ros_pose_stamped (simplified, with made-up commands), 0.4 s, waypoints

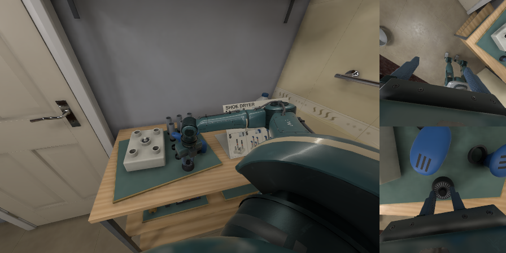R 404 -315 59, 6 -1 -100, -20 -98 0, 34. L 435 323 496, 0 0 -100, 0 -100 0, 110. Base. Head -41 36. Camera 95 -58 549, 61 -53 -58, -66 -75 0
right_pose: {position: {x: 0.4039, y: -0.3154, z: 0.0595}, orientation: {x: 0.995, y: -0.099, z: 0.033, w: 0.002}}
right_gripper: {position: 0.0344}
left_pose: {position: {x: 0.4353, y: 0.3231, z: 0.4957}, orientation: {x: -1.000, y: 0.000, z: 0.000, w: 0.000}}
left_gripper: {position: 0.1100}
base: {forward: 0.0000, left: 0.0000, turn_left: 0.000}
head: {pan: -0.716, tilt: 0.622}

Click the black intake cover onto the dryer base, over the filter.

right_pose: {position: {x: 0.4040, y: -0.3154, z: 0.0533}, orientation: {x: 0.994, y: -0.100, z: 0.034, w: 0.002}}
right_gripper: {position: 0.0004}
left_pose: {position: {x: 0.4354, y: 0.3232, z: 0.4957}, orientation: {x: -1.000, y: 0.000, z: 0.000, w: 0.000}}
